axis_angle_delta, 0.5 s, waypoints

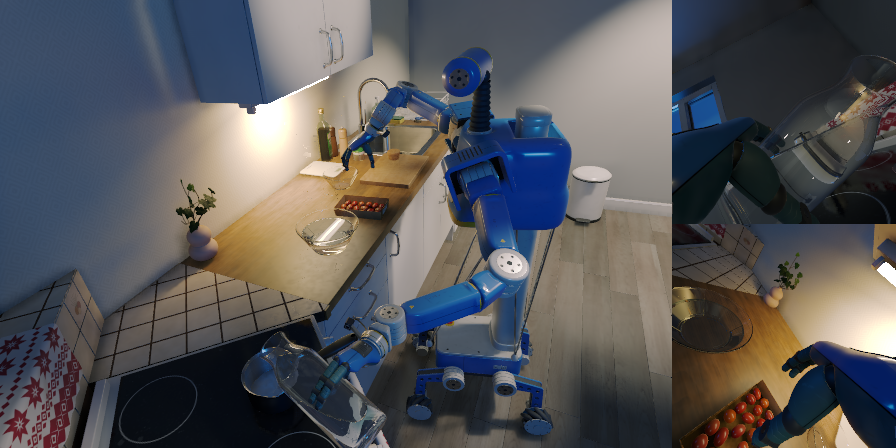R 483 -61 213, 0 0 -100, 99 17 0, 86, tips 15 -3 125, 21 97 126, 4 97 125. L 402 904 125, 48 66 -57, -7 -62 -78, 96, tips 14 14 122, 20 -100 125, 4 -98 126. Base. Camera 195 1391 825, 24 -83 -50, -97 -21 -11

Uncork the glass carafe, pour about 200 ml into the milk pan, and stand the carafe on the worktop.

right position: -0.1 -0.3 0.1; rotation: 0.96 -0.29 -0.02 0.3; gripper: 8.5; thumb: 0.0 0.0 0.0; index: 0.0 0.0 0.0; middle: 0.0 0.1 0.0
left position: -0.3 -0.4 1.3; rotation: 0.51 0.86 0.00 6.3; gripper: 8.2; thumb: 0.1 -4.2 0.4; index: 0.0 2.6 0.2; middle: 0.0 1.8 -0.2
